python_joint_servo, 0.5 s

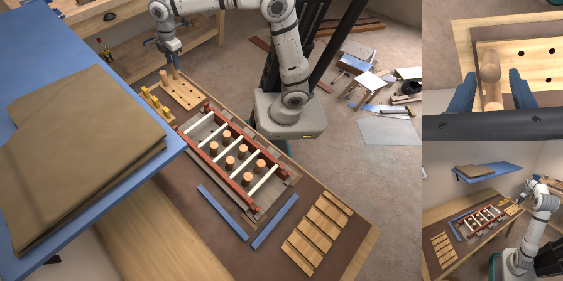R joints 100 21 82 0 76 -53, -39 -541 118, 0 0 -100, 73 68 0, 41. Torso joints 300. Base. Camera 671 -382 683, -49 0 -87, 2 100 -1
arm.servo_j([1.752, 0.370, 1.432, -0.001, 1.335, -0.929])
arm.gripper.move(0.041)
torso.move(0.300)
base.move(0.000, 0.000, 0.000)

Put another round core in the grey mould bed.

arm.servo_j([1.755, 0.381, 1.464, -0.004, 1.288, -0.930])
